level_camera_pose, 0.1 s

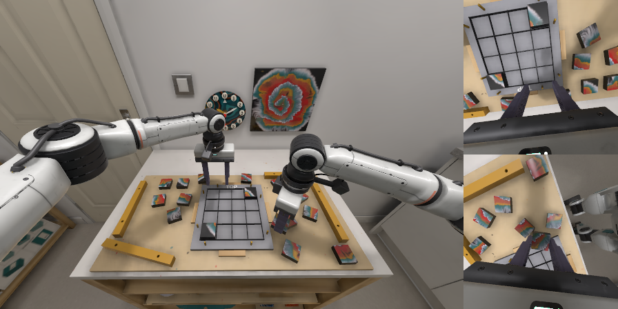R 151 447 246, 0 100 -1, -53 -1 -85, 45. L -56 457 415, 0 100 0, -100 0 -1, 62. Base. Head 0 38. Camera 1373, 0 61 79, 100 0 0
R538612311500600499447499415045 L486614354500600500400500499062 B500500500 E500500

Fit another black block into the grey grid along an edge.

R526612318500600500426500433037 L470614356500600500400500499062 E499500
